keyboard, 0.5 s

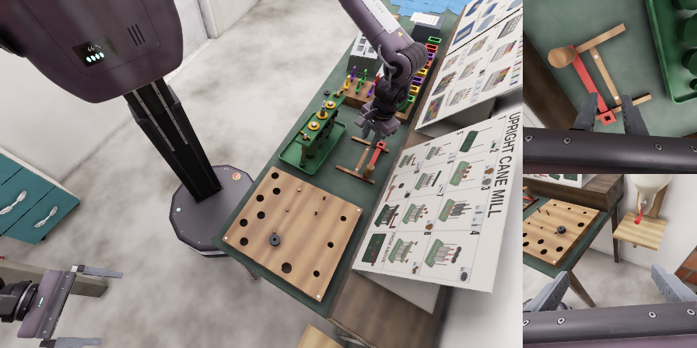R -371 553 26, 82 57 -4, -5 0 -100, 110. L 295 680 514, 0 100 0, -47 0 88, 31. Base. Camera 766, -8 86 51, 100 9 0

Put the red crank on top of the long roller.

L> d36 f24 w4 q21
